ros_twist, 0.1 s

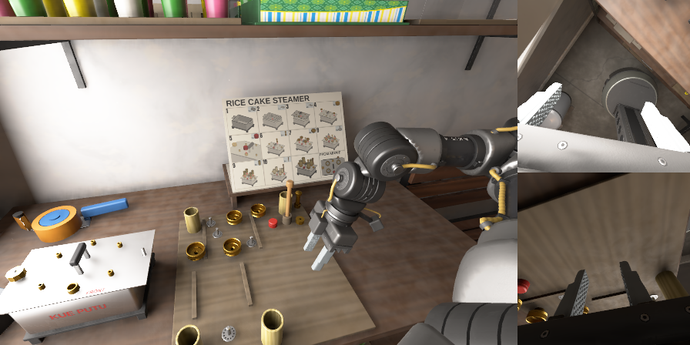R 360 -367 84, 13 28 -95, -91 42 0, 44. L 361 395 281, 0 0 -100, 10 -99 0, 110. Base. Head -34 32. Camera 124 -51 541, 70 -48 -53, -56 -83 0

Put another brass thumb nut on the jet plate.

right_twist: {linear: {x: -0.013, y: -0.046, z: 0.004}, angular: {x: 0.00, y: 0.00, z: 0.00}}
right_gripper: {position: 0.044}
left_twist: {linear: {x: 0.000, y: 0.000, z: 0.000}, angular: {x: 0.00, y: 0.00, z: 0.00}}
left_gripper: {position: 0.110}
cmd_vel: {linear: {x: 0.000, y: 0.000}, angular: {z: 0.00}}
head: {pan: 0.00, tilt: 0.00}
